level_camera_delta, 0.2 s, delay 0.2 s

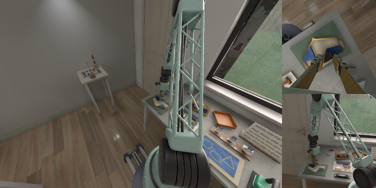R 224 757 742, 0 100 0, 6 0 100, 38. Base. Camera 808, 0 68 73, 100 0 0

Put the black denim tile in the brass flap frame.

R500503500500500500506 B500500500
